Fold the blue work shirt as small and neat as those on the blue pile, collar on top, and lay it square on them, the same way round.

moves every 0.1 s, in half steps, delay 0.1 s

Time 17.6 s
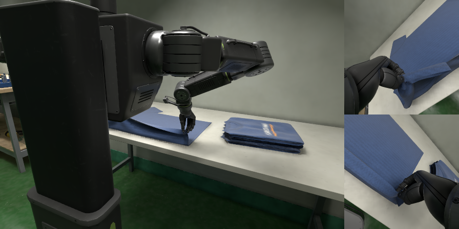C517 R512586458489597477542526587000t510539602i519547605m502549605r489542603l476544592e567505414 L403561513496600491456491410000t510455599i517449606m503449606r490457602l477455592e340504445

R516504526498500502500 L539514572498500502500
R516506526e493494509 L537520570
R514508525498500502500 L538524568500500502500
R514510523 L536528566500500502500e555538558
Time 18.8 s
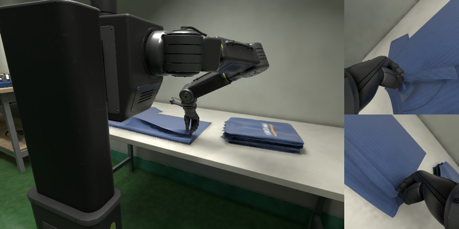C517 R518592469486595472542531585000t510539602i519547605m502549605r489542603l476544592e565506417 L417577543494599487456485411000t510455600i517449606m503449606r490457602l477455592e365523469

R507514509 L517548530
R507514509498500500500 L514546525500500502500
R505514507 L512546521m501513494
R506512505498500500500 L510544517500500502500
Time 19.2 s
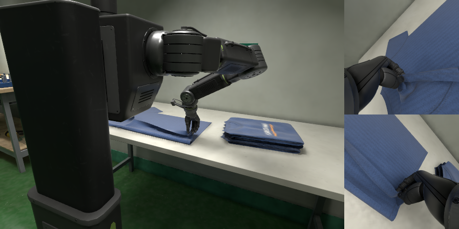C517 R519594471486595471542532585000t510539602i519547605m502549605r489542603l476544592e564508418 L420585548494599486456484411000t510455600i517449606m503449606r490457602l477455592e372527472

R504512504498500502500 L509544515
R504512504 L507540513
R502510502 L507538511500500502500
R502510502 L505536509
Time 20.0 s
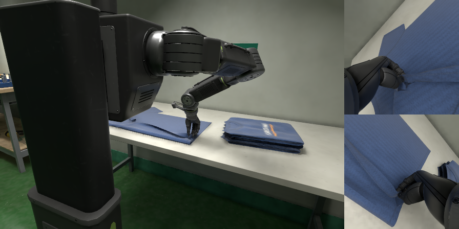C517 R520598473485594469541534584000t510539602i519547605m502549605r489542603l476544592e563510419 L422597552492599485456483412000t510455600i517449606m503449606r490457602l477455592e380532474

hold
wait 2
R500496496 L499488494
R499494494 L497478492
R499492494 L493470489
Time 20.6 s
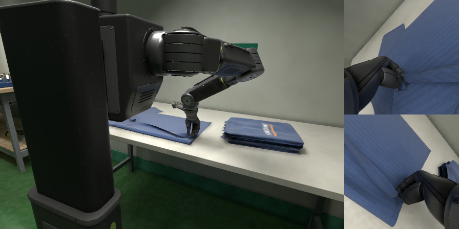C517 R520598473485594469541534584000t510539602i519547605m502549605r489542603l476544592e563510419 L422596552492599485456483412000t510455600i517449606m503449606r490457602l477455592e379532474

R499492492 L491468487
R499492492 L489470485
R497494492 L488476483
R497496492 L488484481498500500500
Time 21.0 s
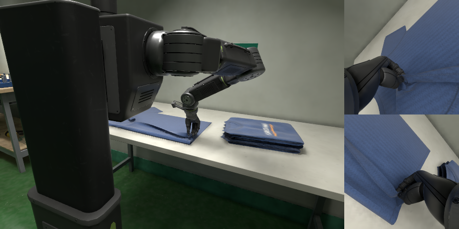C517 R519597472485594469542534584000t510539602i519547605m502549605r489542603l476544592e563509419 L420592550492599485457484411000t510455600i517449606m503449606r490457602l477455592e375530473

R497498490 L488492481
R497500490 L488502481
R497502490 L488512481
R497504492 L491516485
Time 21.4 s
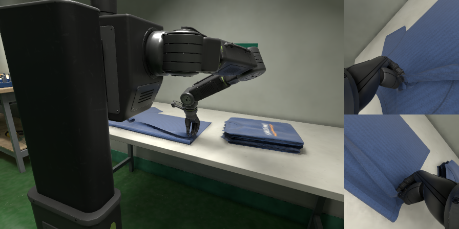C517 R519596471485594469541534584000t510539602i519547605m502549605r489542603l476544592e564509418 L418591548493599485457483412000t510455600i517449606m503449606r490457602l477455592e372529471

R499506494 L497520490
R500506496 L498520496
R500506498e495500506 L500520498e512504505
R500506498e495498506 L502518500
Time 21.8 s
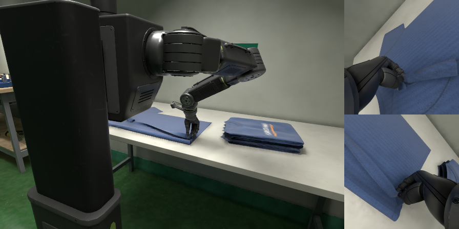C517 R518597470485594469541534584000t510539602i519547605m502549605r489542603l476544592e563510418 L417595546493598484457483412000t510455600i517449606m503449606r490457602l477455592e372531470

R500506498 L504518500
R502506498 L502516500
L502514500
R502502498 L502508500
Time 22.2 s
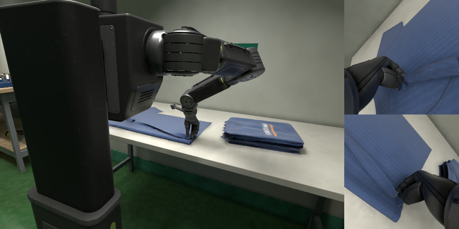C517 R518599470485594469541534584000t510539602i519547605m502549605r489542603l476544592e563510419 L417598547493598484457483412000t510455600i517449606m503449606r490457602l477455592e373531471

hold
R500500498
hold
hold
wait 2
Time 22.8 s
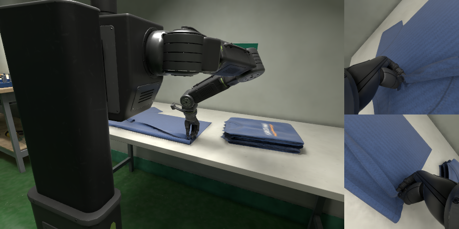C517 R518599470485594469541534584000t510539602i519547605m502549605r489542603l476544592e563510419 L418599547493598484457483412000t510455600i517449606m503449606r490457602l477455592e374532471

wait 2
R502500500506500497500t506524486i497483492m502490495r500500499 L502498502502500498500t506482488i500520491m501512494
R504500504513500495500t504511495i498490496m502494497r500503500l500503500 L504498504504500498500t504495497i500513495m500508496r500497500l500497500
R504498504517500494500t502493501i498502499m502502499r500510500l500508500 L505498507506500499500t503513504i501502499m500500499r500491500l500493500
R504498504517500494500t502490503i498502500m501500500r501507500l500507500 L505498507506500499500t503516505i502501500m501501499r500493500
R504498504515500493500t502483503i498508500m501506500r501507499l500508500 L504498504506500497500t504523505i501495500m501495499r500490500l500492500
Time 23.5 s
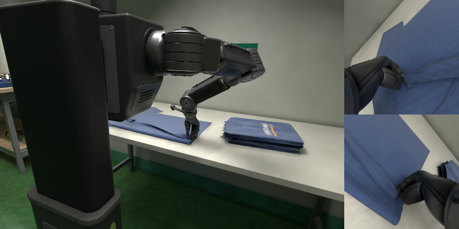C517 R519599471488596475542528586001t511536602i519549605m503550605r489548602l476549592e563510418 L418599548493599486456485411000t510460601i517449606m503449606r490451602l477450592e374532471

R504498504513500493500t502488502i499505500m500502500r500503500l500504500 L504498504t503515503i500498500m500499500r500498500l500497500
R504498504511500495500t500491500i499508500m500507500r500507500l500507500 L502498504504500498500t502516501i500494500m500494500r500494500l500493500
R502498502511500495500t500499500i500501500m500501500r500503500l500503500 L504498504504500498500t500507500i500498500m500499500r500499500l500497500
R502500502513500495500t500496500i500505500m500506500r500507500l501507500 L504496504506500499500t499504499i500493500m500493500r500493500l500493500
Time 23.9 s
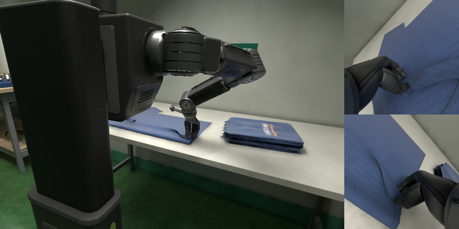C517 R520599473491598482543520588021t513522605i517556605m503556605r490555602l476556592e564511418 L419599549495599489456488411024t514482605i518445606m503445605r490445602l477443592e375532471

R502500502513500495500t500499500i500502500m500502500r500503500l501503500 L504496504t499497500i500498500m500498500r500497500l500498500
R504500502513500495500t500494500i500507500m500507500r500507500l500507500 L504496502504500498500t499502500i500494500m500493500r500493500l500493500
R504498504511500495500 L504498502504500496500t499502500
Li500496500
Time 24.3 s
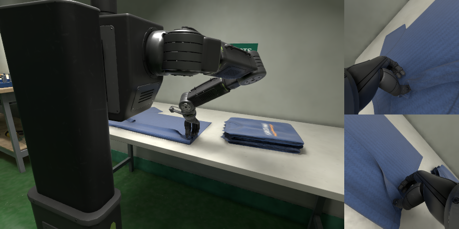C517 R520599474494599489544512589032t513517605i517562605m503562605r490562602l477564592e564513417 L419598551496600492456491411033t513484605i518439606m503438605r490438602l477436592e375533471

Ri500501500 L502498500m500499500
R500498498502500498500
hold
hold
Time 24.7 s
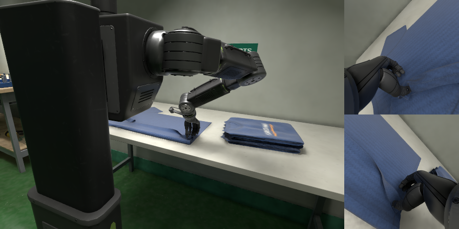C517 R520599474495599491544510589035t513516605i517563605m503563605r490564602l476565592e564513417 L420599551497600492456492411035t513485605i518437606m503437605r490436602l477435592e375533471

R500500498
hold
R502500500 L502498498
R504500504 L504498502502500500500
R505500507502500500500 L507498507504500498500
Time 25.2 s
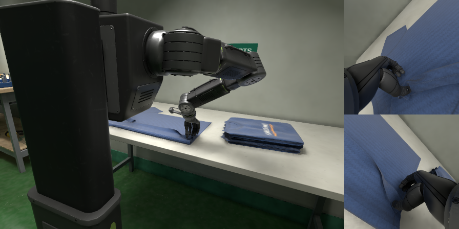C517 R520599474496599491544510589035t513516605i517563605m503563605r490564602l476565592e564513417 L420598551497600493456492411035t513485605i518437606m503437605r490436602l477435592e375533471

R507500511e495494508 L511498509
R509500513504500498500e495494508 L515498510506500499500
R509498515e495500506 L515500511506500499500
R510498517504500496500e495500506 L515500513506498497500
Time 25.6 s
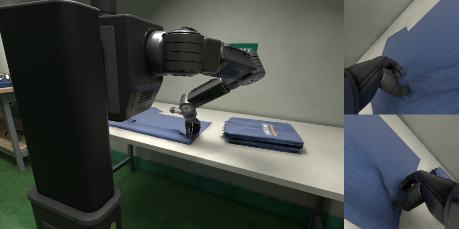C517 R522599477496600492544509590035t513516605i517563605m503563605r490564602l476565592e563512418 L422599553498600495456495410035t513485605i518437606m503437605r490436602l477435592e377533472

R510500519504500498500 L515500515506500497500
R512500521506500497500 L519498516508500497500
R512500521 L521498516508500497500
R512498521506500497500 L521498516508500497500
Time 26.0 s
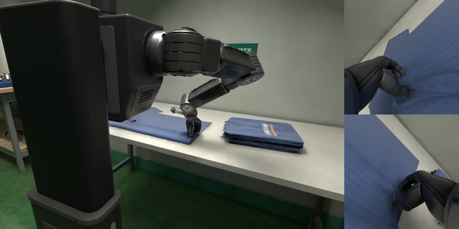C517 R523599480498600495544506590035t513516605i517563605m503563605r490564602l476565592e562513419 L424599557500600499456499410035t513485605i518437606m503437605r490436602l477434592e380534473

R514498521 L520498518508500497500
R514498523506500499500 L520498518509500495500
R514498523506500499500 L520496518511500495500
R512498523506500499500 L520496518511500495500
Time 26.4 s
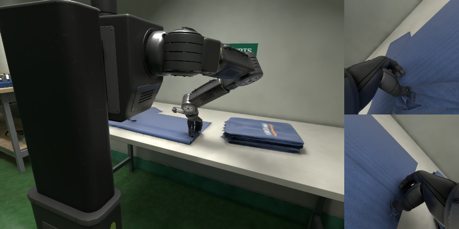C517 R526599485499600497544503590035t513516605i517563605m503563605r490564602l476565592e562513420 L428599560502600503456504410035t513485605i518437606m503437605r490436602l477434592e383535474

R510498519506500497500 L519496516508500497500
R510496517 L517496514508500497500
R509492515 L515492511506500497500
R509486513 L511486509506500497500
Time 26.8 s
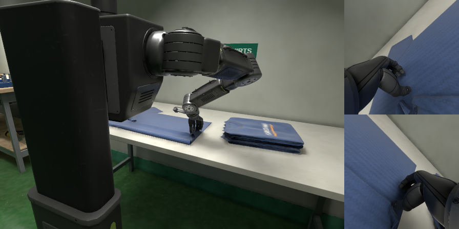C517 R527599488500600500544500590035t513516605i517563605m503563605r490564602l476565592e561514420 L431599563504600508456509411035t513485605i518437606m503437605r490436602l477434592e387536474

R507480511e497486506 L511478509506500497500
R505476509e500480504 L509474507
R505474509 L508472505504500498500
R503474506 L506472503504500498500
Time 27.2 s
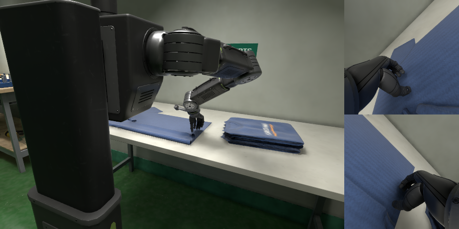C517 R528595490500600500544500590035t513516605i517563605m503563605r490564602l476565592e561511421 L432595565506599511456512411035t513485605i518437606m503437605r490436602l477434592e387535475

R504474504 L504474502
R504478502 L504478500
L502484498502500500500
hold
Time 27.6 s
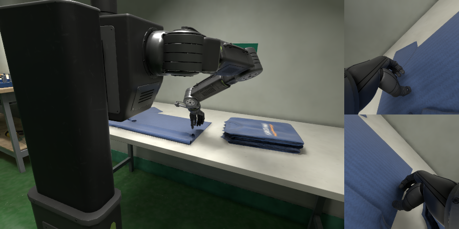C517 R529592491500600500544500590035t513516605i517563605m503563605r490564602l476565592e562509420 L433592566506599512456513411035t513485605i518437606m503437605r490436602l477434592e386534475

L500496498
hold
hold
L494496483498502500500
L487494469496504502500
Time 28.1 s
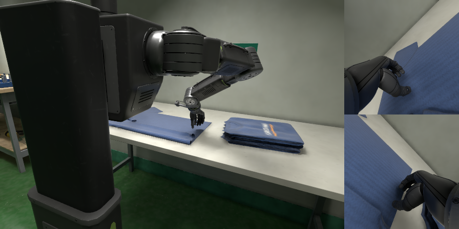C517 R529592491500600500544500590035t513516605i517563605m503563605r490564602l476565592e562509420 L433592566506599512456514411035t513485605i518437606m503437605r490436602l477434592e386534475

L480492454494506503500
L475492445491508505500
L474494439489508507500e447484485
L472494435487510507500
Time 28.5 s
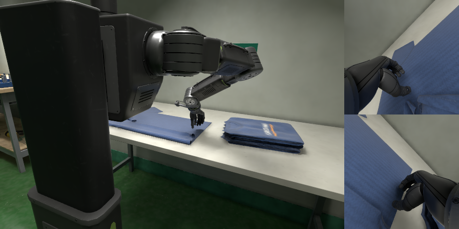C517 R529592491500600500544500590035t513516605i517563605m503563605r490564602l476565592e562509420 L429591558504600508453509412035t512485605i518437606m503437605r490436602l477434592e377533472

L470496433485512507500
L466498432483512508500
L465500428483512508500
L463504428485510509500
